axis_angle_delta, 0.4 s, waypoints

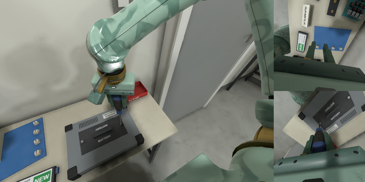R 399 -82 196, 2 0 -100, 48 88 1, 29. L 444 359 170, 1 -1 -100, 100 0 1, 24. Base. Camera 166 -36 504, 61 -31 -73, -45 -89 0

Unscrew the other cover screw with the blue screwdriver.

right position: -0.2 0.1 1.1; rotation: -0.18 -0.34 0.92 0.1; gripper: 0.0
left position: 0.0 0.0 0.0
base: 0.0 0.0 0.0
